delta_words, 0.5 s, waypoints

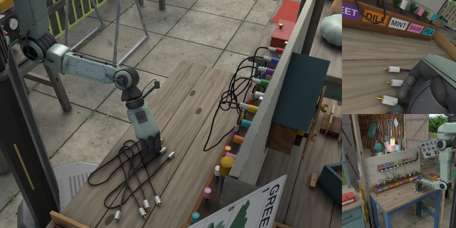R -59 978 898, 14 99 4, 34 -1 -94, 7, tips 24 36 128, 24 72 130, 8 53 89, -13 49 79. Base. Camera 980, 0 68 74, 100 0 0

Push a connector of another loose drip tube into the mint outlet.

R left 2 down 3 away 1 tipnear 1 close 7t499506500i501492500m500500500r500500499 B500500500
